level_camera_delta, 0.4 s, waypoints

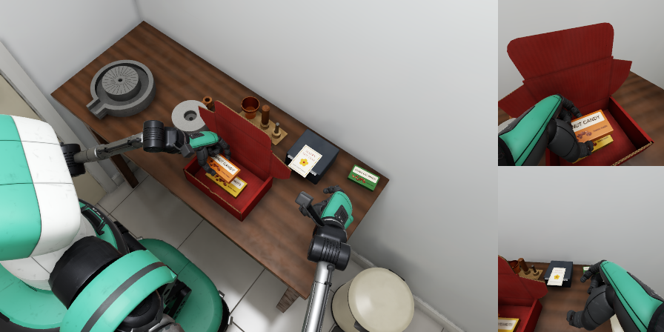R 159 838 321, -32 83 46, 80 -1 60, 39, tips 15 10 124, 15 84 125, 7 43 74, -10 40 66, -22 39 60. L -80 945 469, 36 88 -32, -66 0 -75, 29, tips 15 -16 124, 15 -76 125, 6 -45 63, -10 -42 56, -22 -42 51. Base. Camera 1882, 0 90 44, 100 0 0

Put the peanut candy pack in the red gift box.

R500500500t500500500i500500500m500500501r500500501l501500500 L516505489500496501485t501481496i502519496m500500500r500500500l501501501 B500500500
